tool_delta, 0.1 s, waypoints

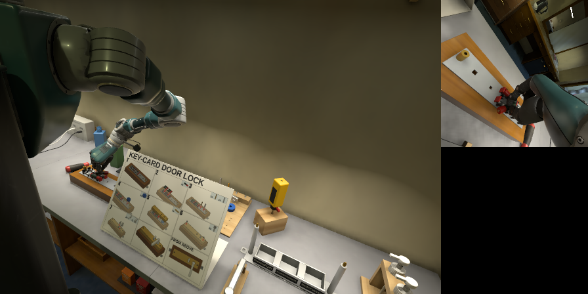R -477 560 818, -32 93 17, -47 0 -88, 0, tips 11 41 122, 24 49 124, 7 46 63, -10 43 56, -22 42 51. Base. Camera 637, 5 42 90, 99 -11 0

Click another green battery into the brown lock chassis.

R505500507500500500500t505512496i495491496m500499501r500500500l500500500 B499499500
